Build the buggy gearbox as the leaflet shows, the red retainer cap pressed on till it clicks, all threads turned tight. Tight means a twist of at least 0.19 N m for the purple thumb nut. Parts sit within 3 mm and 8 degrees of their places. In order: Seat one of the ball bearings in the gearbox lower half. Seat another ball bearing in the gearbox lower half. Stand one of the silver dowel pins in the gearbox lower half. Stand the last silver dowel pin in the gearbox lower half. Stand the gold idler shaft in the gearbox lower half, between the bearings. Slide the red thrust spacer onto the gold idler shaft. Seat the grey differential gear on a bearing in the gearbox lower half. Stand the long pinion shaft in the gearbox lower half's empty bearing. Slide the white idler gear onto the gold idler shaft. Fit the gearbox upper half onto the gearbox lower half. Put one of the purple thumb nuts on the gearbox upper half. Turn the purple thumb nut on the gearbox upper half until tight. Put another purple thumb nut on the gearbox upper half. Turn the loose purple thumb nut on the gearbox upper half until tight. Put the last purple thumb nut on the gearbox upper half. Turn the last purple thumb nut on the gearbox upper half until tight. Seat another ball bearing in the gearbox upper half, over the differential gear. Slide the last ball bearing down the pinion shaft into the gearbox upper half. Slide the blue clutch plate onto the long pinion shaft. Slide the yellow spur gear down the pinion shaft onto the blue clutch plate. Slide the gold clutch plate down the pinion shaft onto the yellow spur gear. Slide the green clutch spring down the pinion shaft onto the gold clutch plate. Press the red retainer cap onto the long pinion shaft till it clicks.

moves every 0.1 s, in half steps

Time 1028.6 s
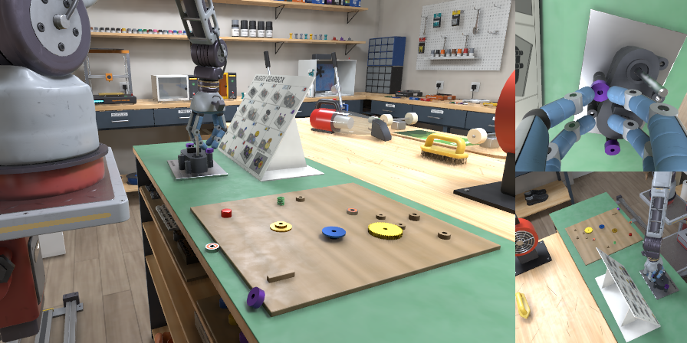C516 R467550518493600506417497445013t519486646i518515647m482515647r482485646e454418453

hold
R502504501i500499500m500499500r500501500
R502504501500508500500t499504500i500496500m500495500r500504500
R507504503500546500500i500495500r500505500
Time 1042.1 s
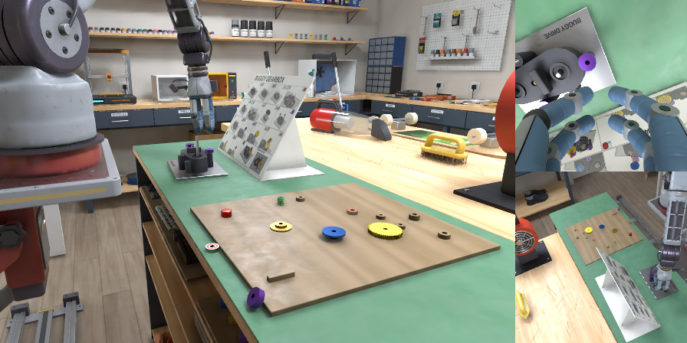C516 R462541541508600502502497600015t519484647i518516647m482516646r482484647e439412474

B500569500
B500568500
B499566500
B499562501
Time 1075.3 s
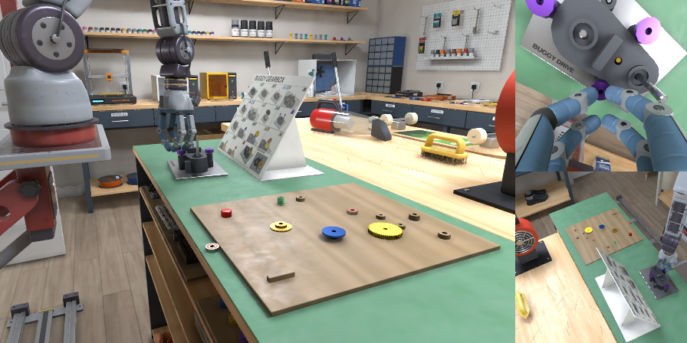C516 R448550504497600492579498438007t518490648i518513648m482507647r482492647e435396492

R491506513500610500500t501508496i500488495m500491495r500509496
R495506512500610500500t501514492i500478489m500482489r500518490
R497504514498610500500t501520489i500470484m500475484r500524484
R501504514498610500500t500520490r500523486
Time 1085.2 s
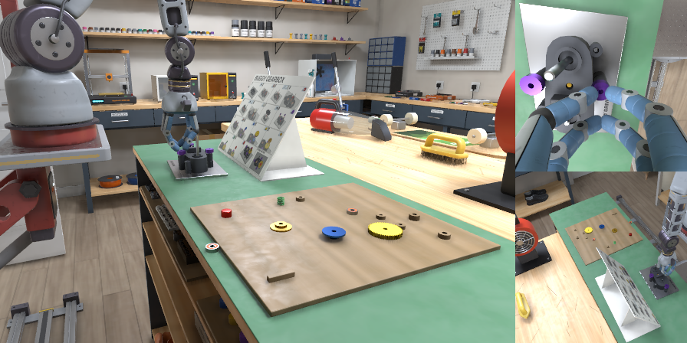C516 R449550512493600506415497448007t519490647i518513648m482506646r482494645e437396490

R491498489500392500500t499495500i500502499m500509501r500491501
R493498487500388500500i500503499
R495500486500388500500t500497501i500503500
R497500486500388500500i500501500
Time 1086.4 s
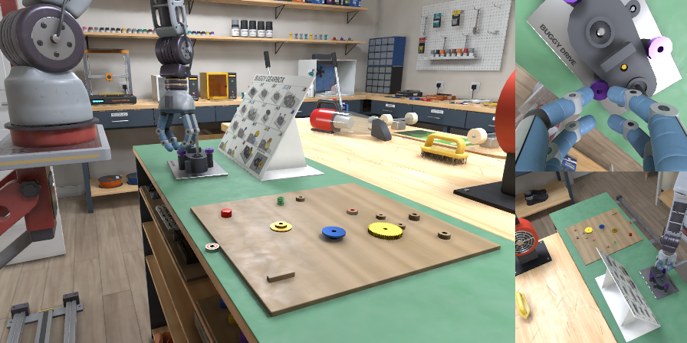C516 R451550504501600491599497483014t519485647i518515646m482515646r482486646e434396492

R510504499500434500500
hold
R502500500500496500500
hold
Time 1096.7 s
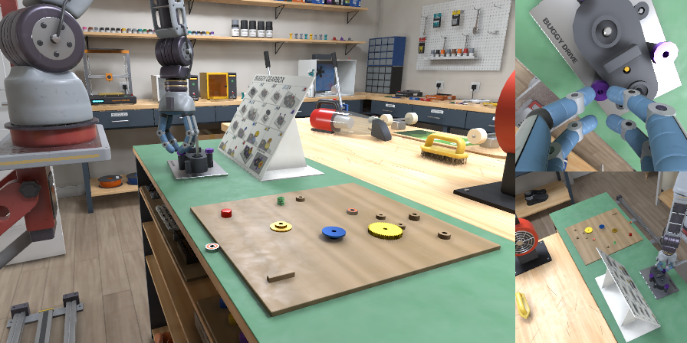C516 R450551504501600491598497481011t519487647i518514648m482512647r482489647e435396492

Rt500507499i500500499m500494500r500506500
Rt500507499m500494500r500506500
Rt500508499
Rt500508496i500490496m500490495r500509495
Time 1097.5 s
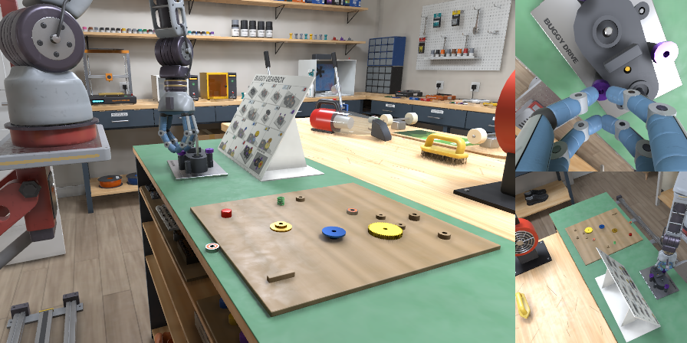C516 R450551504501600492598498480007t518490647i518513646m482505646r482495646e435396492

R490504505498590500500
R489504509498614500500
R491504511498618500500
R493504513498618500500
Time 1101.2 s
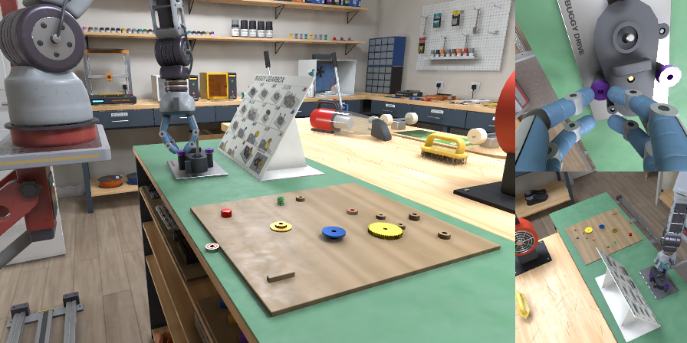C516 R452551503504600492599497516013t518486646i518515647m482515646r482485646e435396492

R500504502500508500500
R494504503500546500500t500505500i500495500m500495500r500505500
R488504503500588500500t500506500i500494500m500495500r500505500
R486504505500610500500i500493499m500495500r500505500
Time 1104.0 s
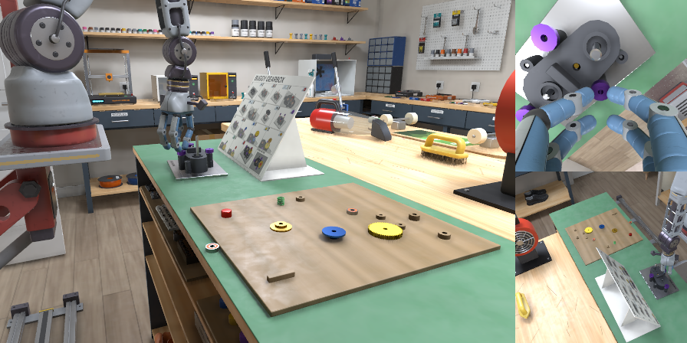C516 R447550509491600500473498404014t518485647i518515647m482515646r482486647e436396491

R499500486500394500500
R501500486500394500500
R505500486500396500500
R507500487500396500500
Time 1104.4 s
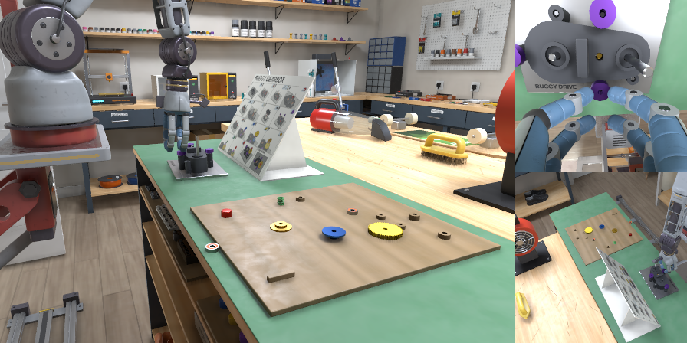C516 R448550506494600494547497412015t518485647i518516646m482515646r482485647e435396492

R509500489500394500500
R511502491500394500500
R511504493500396500500
R512506495500402500500
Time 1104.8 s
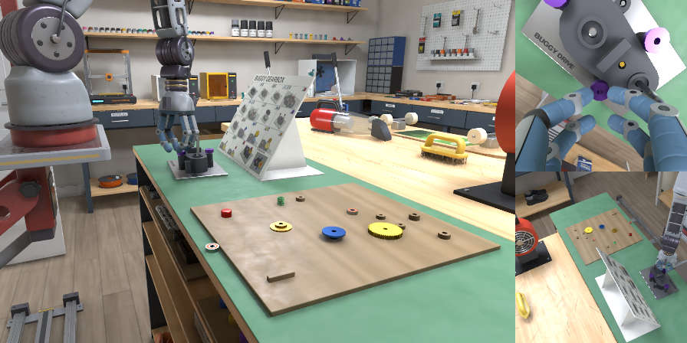C516 R450551504500600491595497470014t518485647i518515646m482515646r482485647e435396492

R508504497500438500500
R504502500500476500500
Rt500501500
hold
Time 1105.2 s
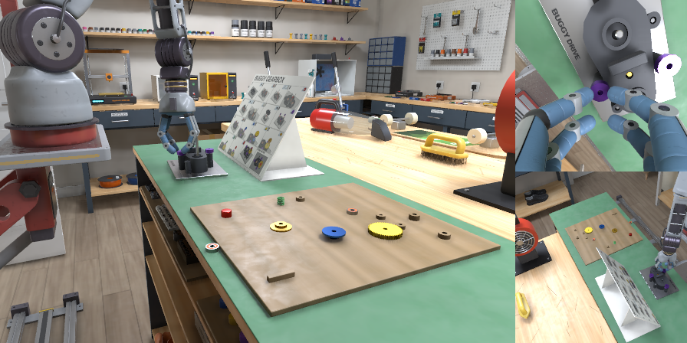C516 R451551504503600491600497498014t518485647i518515646m482515646r482485647e435397493

Rt501501500
hold
hold
hold
hold
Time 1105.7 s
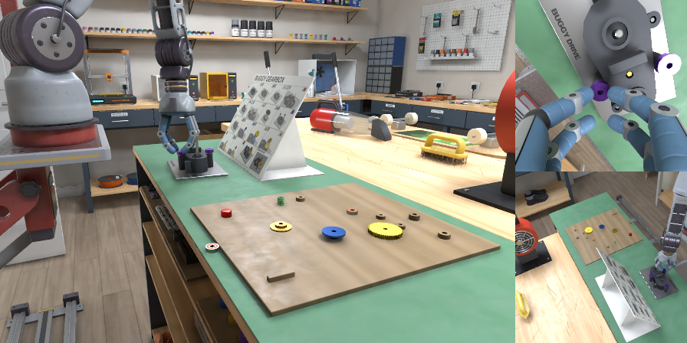C516 R451551503503600491600497497014t519485647i518515646m482515646r482485647e435397493

Rt500501500
Rr500501500
Rt500505500i500496500m500497500r500504500
R500502500m500496500r500505500
Rt500506500i500495500m500496500r500505500
R500502500500502500500t500507499i500494500m500496500r500505500
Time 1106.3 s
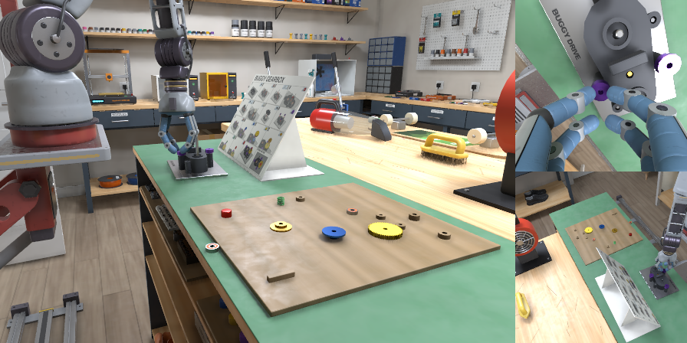C516 R451551503503600491600497497011t519487648i518514647m482512646r482490647e435397493

R498504500500530500500t500507499m500496500r500505500
R492504503498570500500t500508499i500492499m500496500r500505500
R488506505498596500500t500502499i500492498m500495500
R489506507498602500500i500491499m500495500
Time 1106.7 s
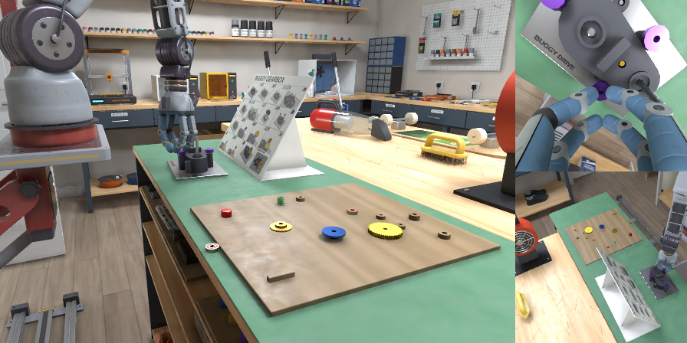C516 R449551504498600492586497450007t518490648i518513648m482508647r482494647e435396492

R491506509498602500500t500505498i500493497m500497499r500504498
R491506511500602500500t500517493i500479490m500483491r500519490
R493508513500604500500t500526487i500466480m500471481r500531480
R495506512500602500500t501530482i500460473m500465475r500536473
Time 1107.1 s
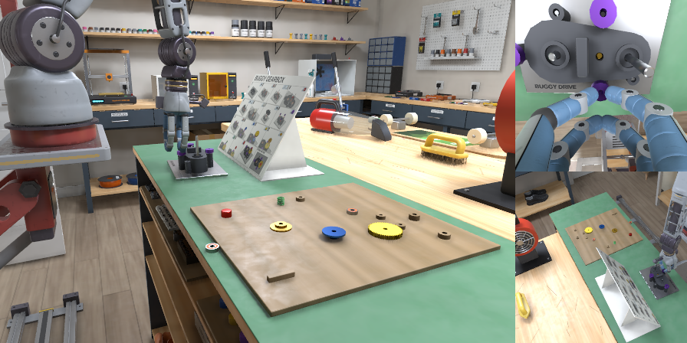C516 R447551506494600495539498408007t518490648i518513648m482506646r482496646e436397492

R497506510498574502500m500466476r500535474
R498506504500536502500r500535475
hold
hold
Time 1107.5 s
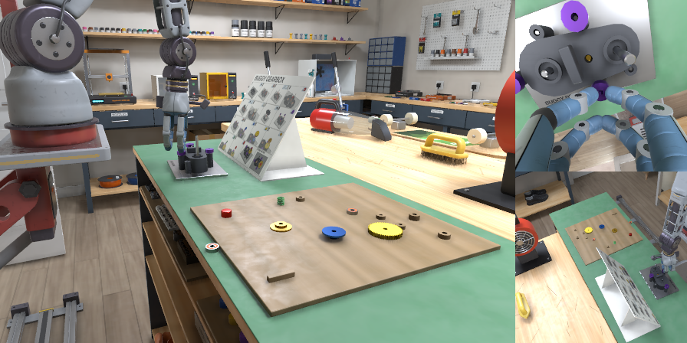C516 R447551508492600497508498400007t518490648i518513648m482506646r482496646e436397492

R500506504498530502500
R501506508498554502500
R501506506500544500500
hold
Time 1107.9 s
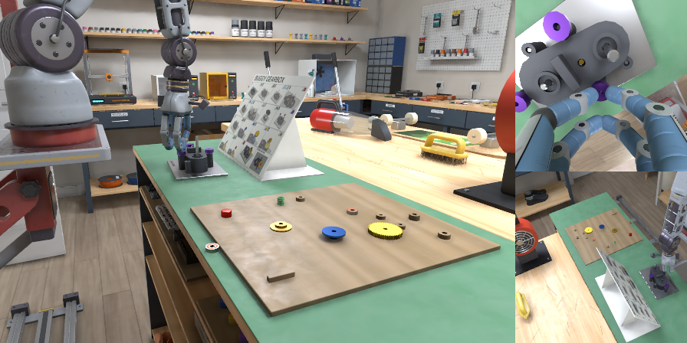C516 R447551509491600499484497401007t517490648i518513648m482506646r482496646e436397492

R500506500500506502500
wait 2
Ri500460474m500467477r500534476
Rt502522488i500468482m500476485r500525484
Rt501507495i500487493m500494495r500505495
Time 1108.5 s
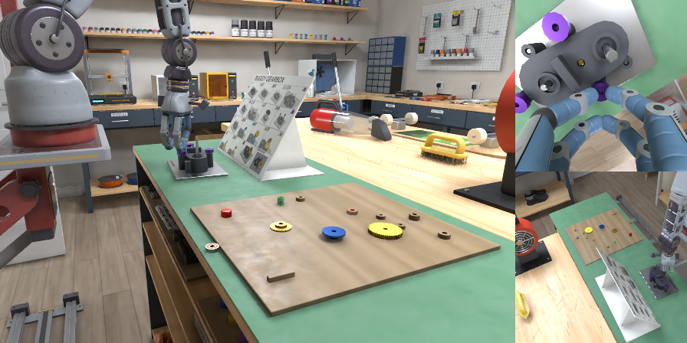C516 R447551509491600499483497402007t517490648i518513648m482506646r482496646e436397492

Rt501496498i500501498m500508500r500490500
Rt501494499i500504499m500510501r500488501
Rt502494500
Rt501494501i500504500
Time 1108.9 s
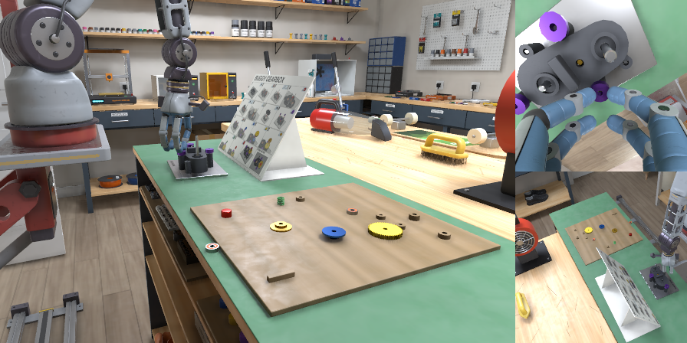C516 R447551508491600499482497402012t518487645i518515646m482515646r482485646e437397492

Rt501494502
Rt501494502i500501500
Ri500500501
Rt500500501
Rt499501500i500499500
Ri500498500m500499500r500502500
R500492500t500505498i500493498m500494498r500507498
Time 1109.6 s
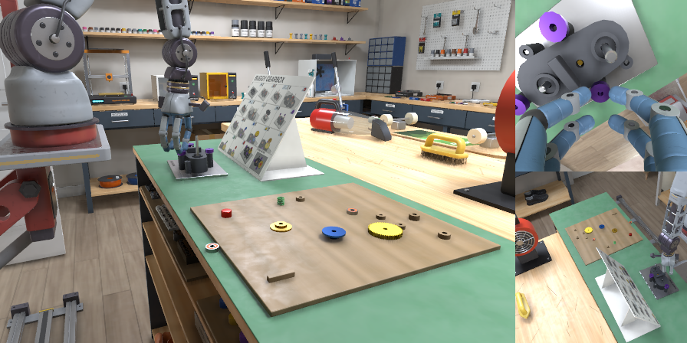C516 R447551509491600499481497402018t518482647i518516647m482516646r482484647e437397492

R500484500t500504498i500494498m500495498r500506498
R500476500m500496499r500503499
R500478500t500499501i500504501m500504501r500495501
R498484500m500505502
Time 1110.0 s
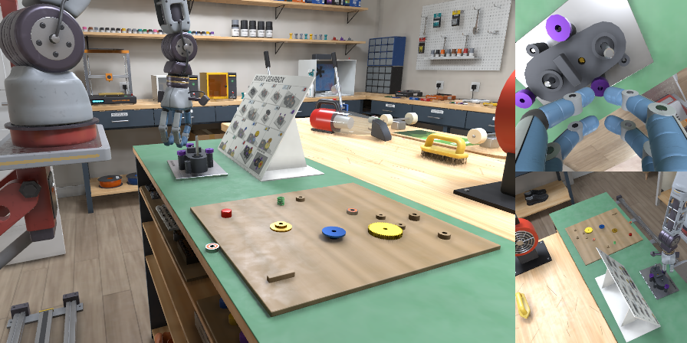C516 R447547509491600499481497402010t519485645i518512645m482512645r482489645e434394489

hold
R500500500
hold
hold
Rt500492503i500509503m500508503r500491503
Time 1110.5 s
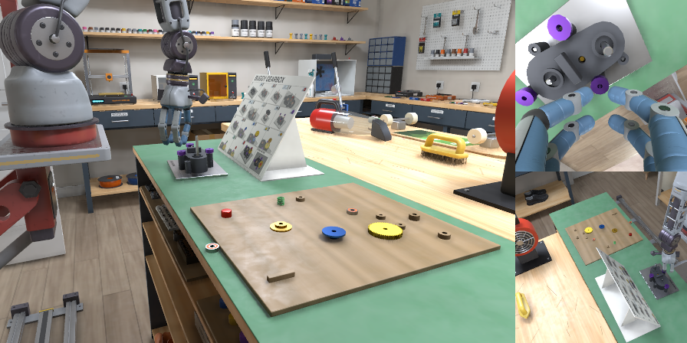C516 R447546509491600499481497402015t519484647i518516646m482516647r482484646e433394488

Rt500477505i500527505m500527505r500473506
Rt500458503i500544503m500546502r500454503
Rt500455498i500547497m500548497r500452497
Rt500466496i500534495m500534495
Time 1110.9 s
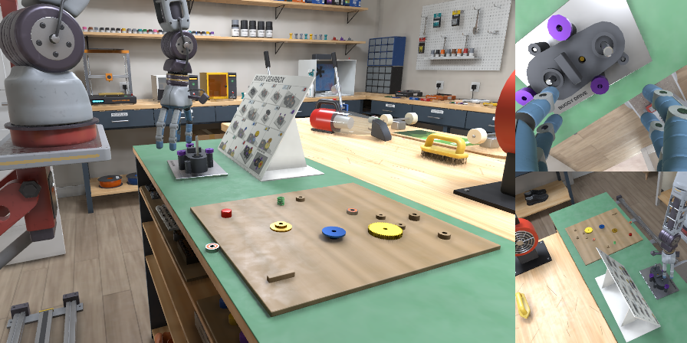C516 R447546509491600499481497402108t519438650i518562650m482563650r482436650e433394488

Rt500482496
Rt500492498r500494498
hold
R500496500t500505500i500499500m500499500r500501500
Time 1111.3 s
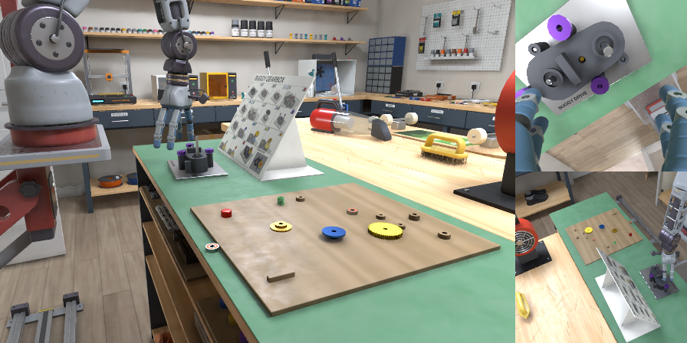C516 R447546509491600499481497402126t519425647i518573647m482574647r482427647e433394488

R500478500t500511500i500495500m500495500r500505500
R504458498t500512500i500492500m500492500r500509500
R528446477t500509499i500491499m500490499r500510499
R558448455502502502500t500506499i500490499m500490499r500510499
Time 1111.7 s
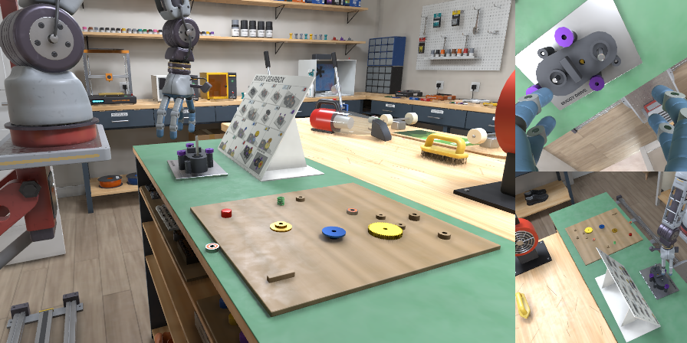C516 R451538506491600499481498402107t519440647i518563647m482563647r482438647e429389481

R582462432503502506500t500505499i500490499m500490499r500510499
R597478421501502506500t500505500i500489500m500490500r500510500
R605490416501502506500t500505500i500489500m500490500r500511500
R607494414501502506500t500506500i500489500m500489500r500511500
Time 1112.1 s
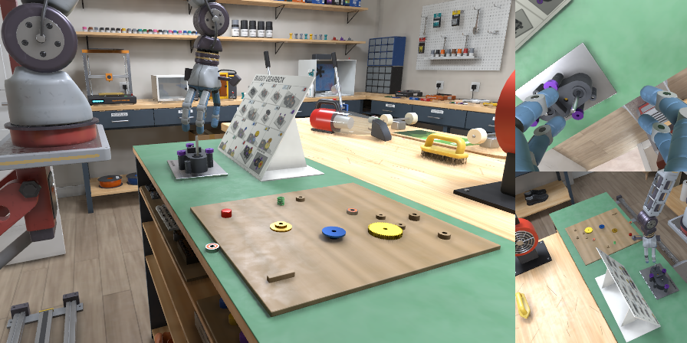C516 R471533489486599502480499402088t519446647i518550646m482551647r482450646e436388469

R607498414501502508500t500507500i500489496m500488496r500512495
R607500414501502508500t500508500i500489491m500488491r500512490
R609502414501504508500t500508498i500489487m500489487r500511486
R609502414501504506500t500508495i500490488m500490488r500510489
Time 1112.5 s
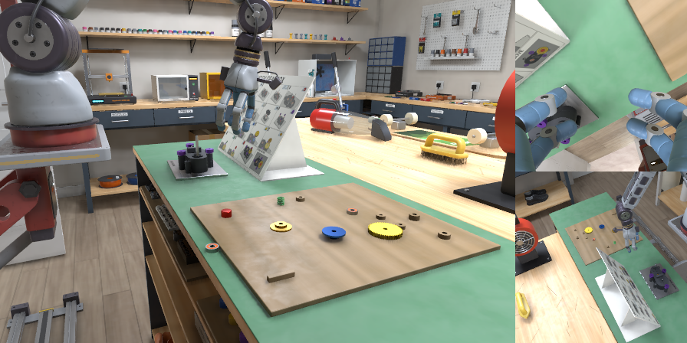C516 R490532473481598503478499403066t519455646i518537638m482536638r482465637e450394460

R609500414503502506500t500508492i500490493m500490493r500510494
R607500414503502508500t500509489i500490497m500490497r500510498
R609502414503504508500t500510489i500491499m500491499r500506499
R607504414501504508500t500510492r500505499
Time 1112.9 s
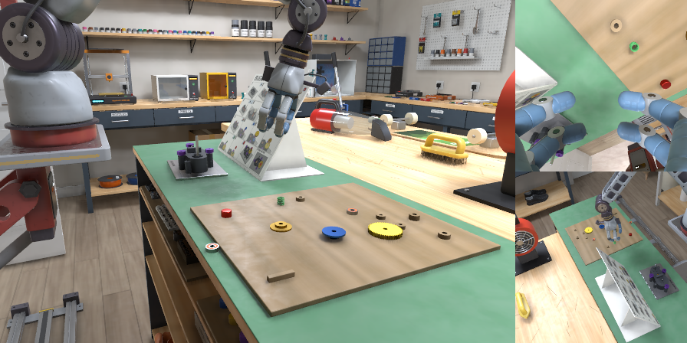C516 R516532452474596506475500403039t519468633i518524631m482524631r482476631e464403450

R607510414501502506500t500508496
R605518414503502506500t500506499r500502500
R601536419503502506500t500505500
R596554423503502506500t500504500
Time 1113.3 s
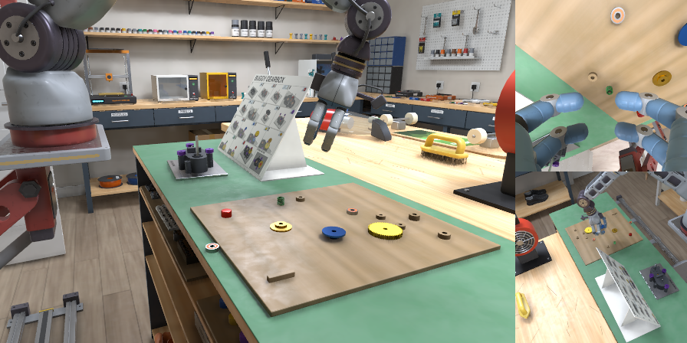C516 R537537434469595509474500404029t519476630i518522631m482522631r482478630e479418439

R577574441500502504500
R552584457500502502500
R528578477
R513560491500500500500
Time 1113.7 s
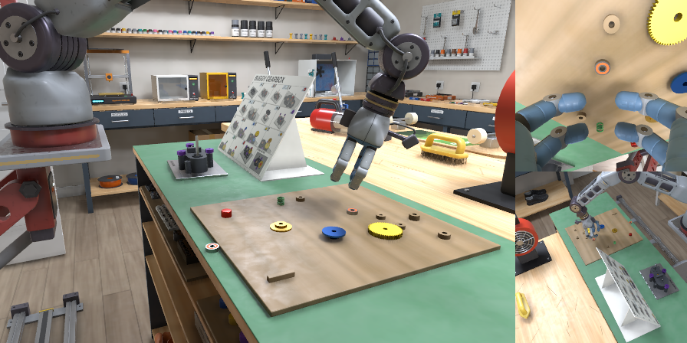C516 R547553426467594510473500404028t519478630i518522631m482522631r482478630e491438433

R504532498
hold
hold
hold
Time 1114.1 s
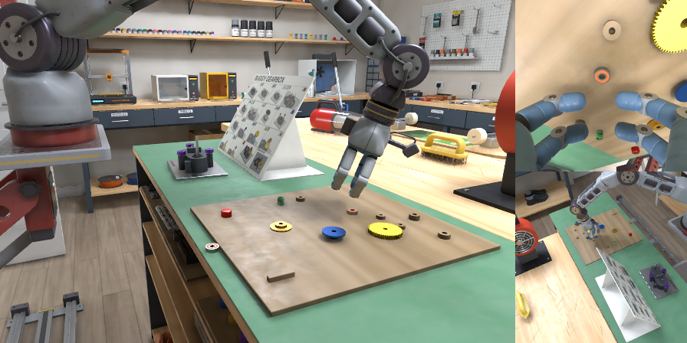C516 R547556426467594509473500404028t519478630i518522631m482522631r482478630e492441433

R500512500
R498524500
R498536500
R498538498
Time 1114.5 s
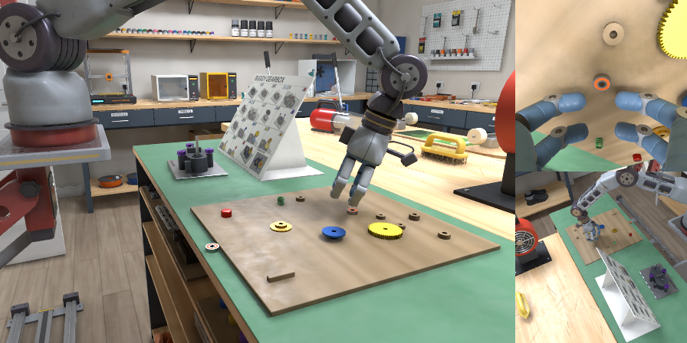C516 R547561426467594509473500404028t519478630i518522631m482522631r482478630e493444433

R500534498
R498524498
R500512500
hold
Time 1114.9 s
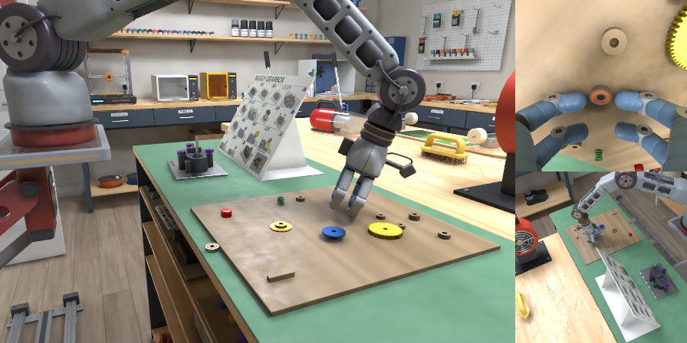C516 R547566426467594509473500404028t519478630i518522631m482522631r482478630e495447432

R500500500
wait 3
Rt500503500i500496500m500496500r500503500
Rt500506500i500493500m500493500r500507500
Rt500509500i500490500m500490500r500510500
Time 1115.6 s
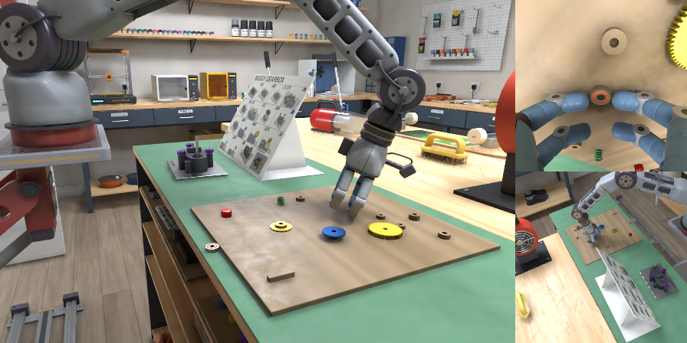C516 R547566426467594509473500404019t519482630i518517631m482517631r482482631e495447432

Rt500509500i500495500m500495500r500505500
Rt500497500i500500499m500494500r500505500
Rt500498499i500496498m500498499r500501499
Rt500500497i500492496m500495497r500505497
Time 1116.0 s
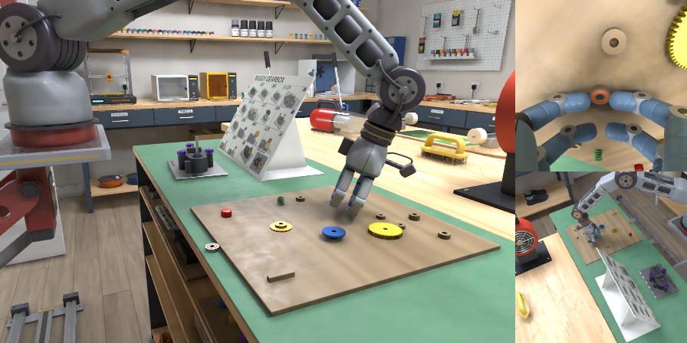C516 R547565426467594509473500404017t519482631i518515630m482511630r482488630e495447432

hold
Rt500504499i500493498m500496498r500504499
R500500500t500505499m500497499r500503500
R500498500t500506498i500492497m500497499r500503499
